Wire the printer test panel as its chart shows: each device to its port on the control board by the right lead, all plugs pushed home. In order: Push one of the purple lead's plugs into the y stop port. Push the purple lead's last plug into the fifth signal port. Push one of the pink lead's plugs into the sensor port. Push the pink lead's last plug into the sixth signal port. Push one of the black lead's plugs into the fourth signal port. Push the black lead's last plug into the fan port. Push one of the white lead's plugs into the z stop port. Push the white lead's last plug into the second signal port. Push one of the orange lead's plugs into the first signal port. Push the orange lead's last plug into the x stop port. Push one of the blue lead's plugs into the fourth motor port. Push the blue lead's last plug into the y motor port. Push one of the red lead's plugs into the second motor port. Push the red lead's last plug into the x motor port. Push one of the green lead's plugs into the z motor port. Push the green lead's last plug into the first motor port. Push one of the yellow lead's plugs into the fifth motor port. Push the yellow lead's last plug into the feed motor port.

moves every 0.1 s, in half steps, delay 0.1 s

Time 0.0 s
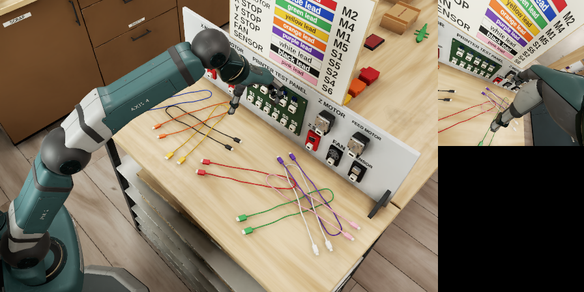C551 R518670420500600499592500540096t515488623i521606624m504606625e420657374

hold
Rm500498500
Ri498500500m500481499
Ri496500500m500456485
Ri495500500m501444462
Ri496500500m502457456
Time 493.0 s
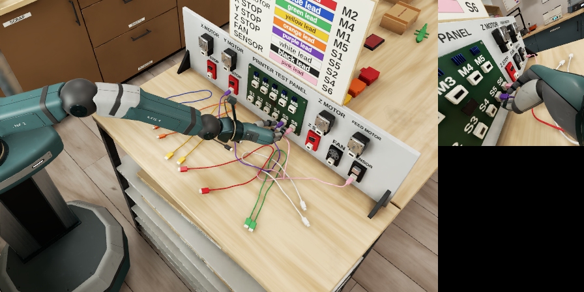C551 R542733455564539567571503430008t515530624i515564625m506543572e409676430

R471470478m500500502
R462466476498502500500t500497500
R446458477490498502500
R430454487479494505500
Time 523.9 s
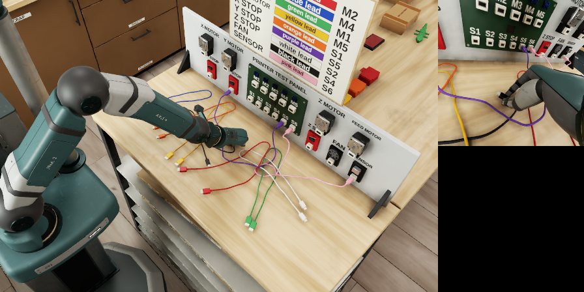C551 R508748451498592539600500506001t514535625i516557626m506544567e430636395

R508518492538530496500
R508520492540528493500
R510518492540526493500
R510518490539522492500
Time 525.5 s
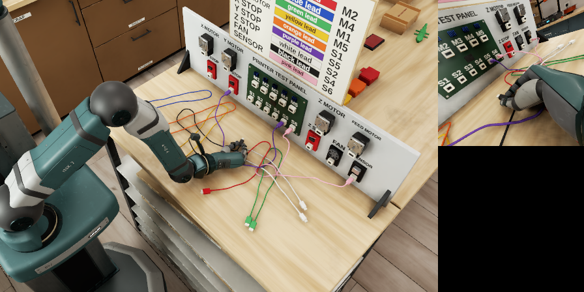C551 R514749449534539585593499463002t517533626i516555626m506543567e442650399

R500492500i502487495m500501498
R502472500i502486495
R505442493502502502500m500501498
R509422484502504502500t500513496i502489496m500501498
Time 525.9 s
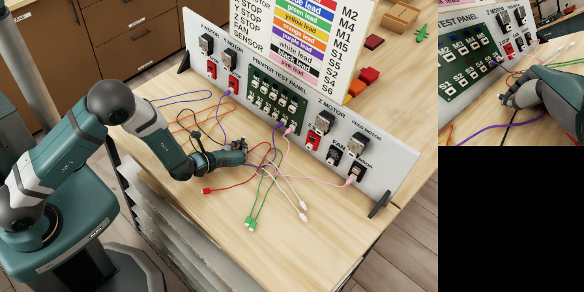C551 R514745449534539585593500463001t516535626i516556626m506544565e440647398

R521422465500508500500t500510497i502492497
R530434449500510502500m500500501
R528452451500510502500
R521468465500508500500m500499502
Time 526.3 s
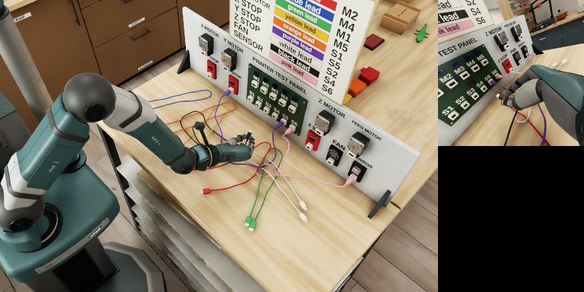C551 R519730441539539583590501457001t516535625i517557626m506545564e433637391

R510486481
R505496493
hold
R502500498
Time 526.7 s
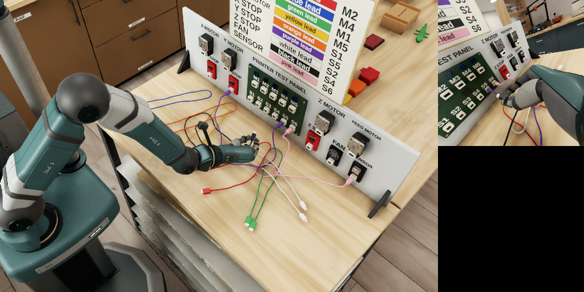C551 R521728438541539582589501455001t516535625i517557626m506544566e432634388

hold
hold
hold
hold
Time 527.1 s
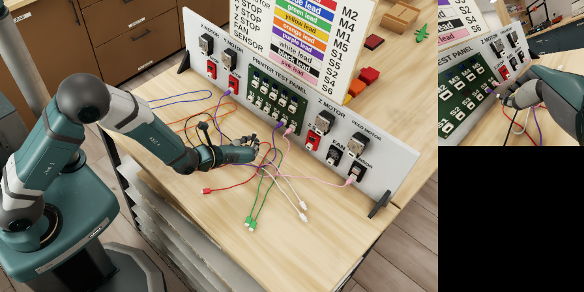C551 R521728437541539582589501455001t516535625i517557626m506544566e432634388

hold
B497500499
B487500499
B473500499
B459500499
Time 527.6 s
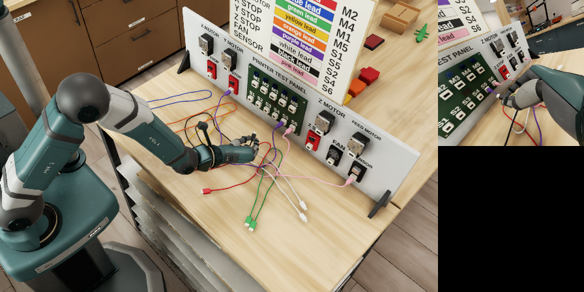C551 R521728438542539582589501454001t515535625i517557626m506544566e431634389

B448500499
Rt502509497 B441500499
B438500499
R500500500 B439500499
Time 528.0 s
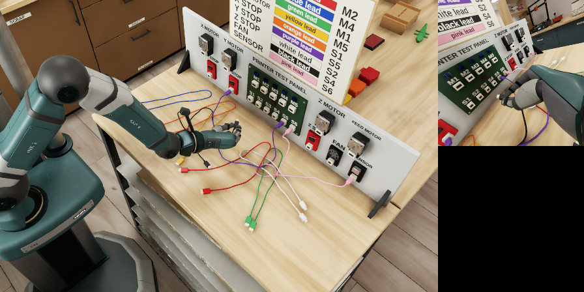C551 R506728453542539582589501454001t515535625i517557626m506544566e417634404

B444500499
B453500499
B465500499
B479500499
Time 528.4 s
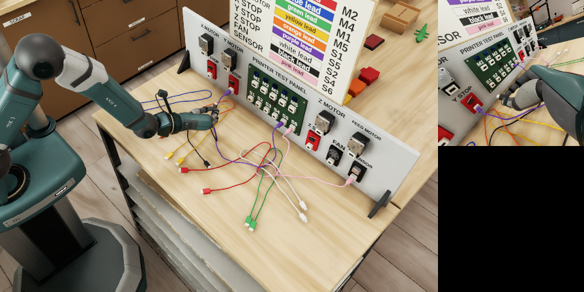C551 R490728470542539582589501454001t516535625i517557626m506544566e400634420

hold
hold
hold
hold
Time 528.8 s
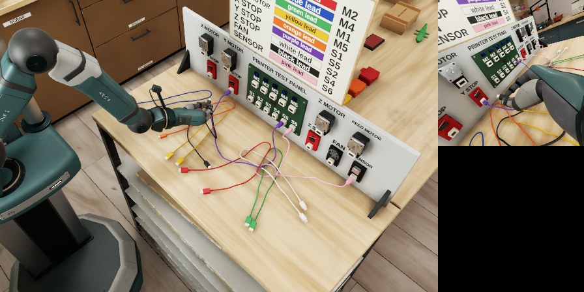C551 R487728473542539582589501454001t516535625i517557626m506544566e397634424

hold
hold
R510500488500502500500
R521498475500506500500
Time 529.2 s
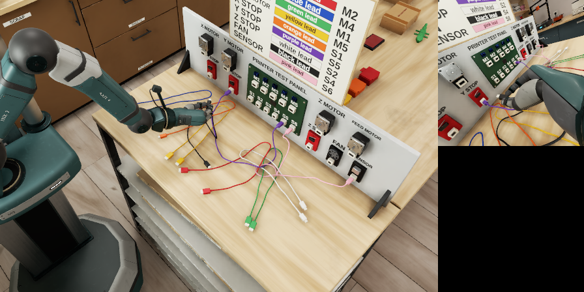C551 R487728473542539582589501454001t516535625i517557626m506544566e397634424

R538498459500510500500
R553498443500512500500
R563498431500516500500
R569496424500516500500
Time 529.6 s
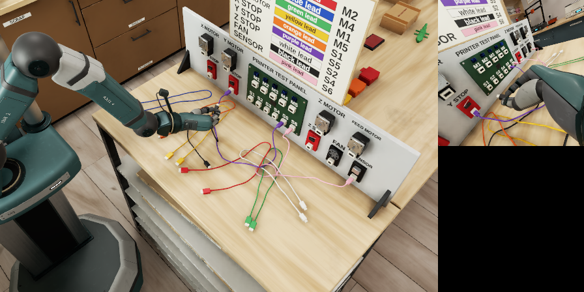C551 R493727467546539580586501450001t516535625i517557626m506544566e399636421

R572496419500516500500t502510497i500490497
R572496419500516498500t503511497i501489497
R565498424500514498500t502512497i501487496m500500499
R557498432500512500500t502513496i502486495m500501498
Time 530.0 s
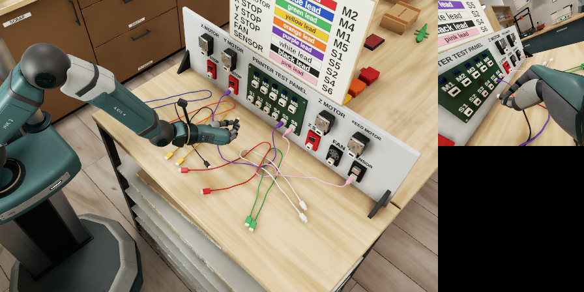C551 R510727450556539573579501439001t517535625i516557626m506544566e405639416

R542498448500510500500t501515496i503485495
R527498463
R514498479m500500499
R504500491500502500500
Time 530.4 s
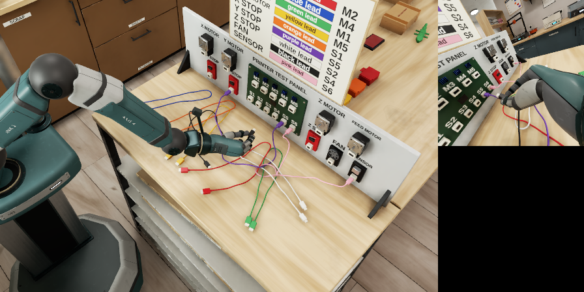C551 R519726440561539569575500434001t517535625i517557627m506545564e408642412

hold
hold
R500498500
hold
B496500500
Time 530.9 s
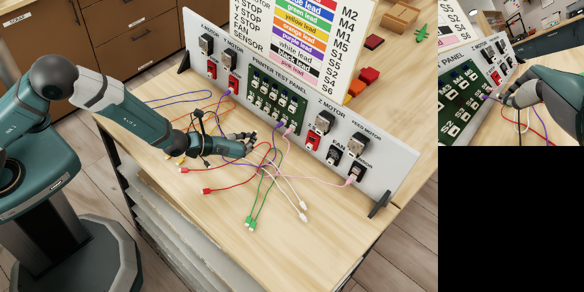C551 R520726438561539569574500433001t517535626i517557627m506545563e409642412

R500500500 B485500500
B470500500
B457500500
B447500500
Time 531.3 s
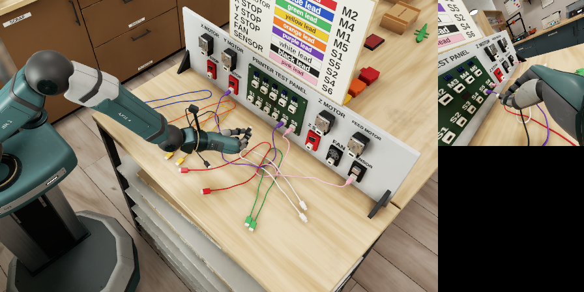C551 R516727443561539569575501433001t517535626i517557627m506545563e404642416

B442500500
B442500500
B446500500
B455500499
